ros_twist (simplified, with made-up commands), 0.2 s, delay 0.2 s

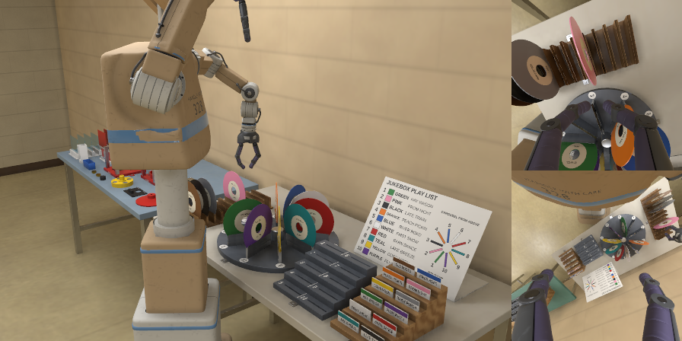R 237 57 790, 14 0 -99, 0 100 0, 126, tips 0 -74 146, 0 74 147. L 229 578 236, -6 -2 -100, 94 34 -6, 17, tips 0 17 146, 0 -17 147. Base. Camera 237 -1470 880, 1 95 -31, 100 -2 -1

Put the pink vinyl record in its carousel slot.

right_twist: {linear: {x: 0.000, y: 0.000, z: 0.000}, angular: {x: 0.00, y: 0.00, z: 0.00}}
right_gripper: {position: 0.126}
right_thumb: {thumb_x: 0.000, thumb_y: 0.000, thumb_z: 0.000}
right_index: {index_x: 0.000, index_y: 0.000, index_z: 0.000}
left_twist: {linear: {x: -0.099, y: 0.112, z: -0.051}, angular: {x: 0.03, y: 0.00, z: 0.44}}
left_gripper: {position: 0.017}
left_thumb: {thumb_x: 0.000, thumb_y: 0.000, thumb_z: 0.000}
left_index: {index_x: 0.000, index_y: 0.000, index_z: 0.000}
cmd_vel: {linear: {x: 0.000, y: 0.000}, angular: {z: 0.00}}
